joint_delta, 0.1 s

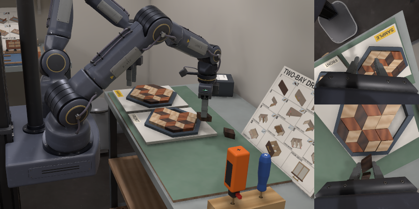R joints -17 53 0 70 -21 64 56, 571 -69 91, 0 0 -100, 48 88 0, 33. L joints 4 15 -1 116 -26 51 -21, 383 267 114, -1 0 -100, 56 83 0, 46. Torso joints 541. Base. Camera -65 -1374 707, 30 87 -38, 95 -32 3

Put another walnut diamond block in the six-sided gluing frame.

R464522519491493510474494 B500500500
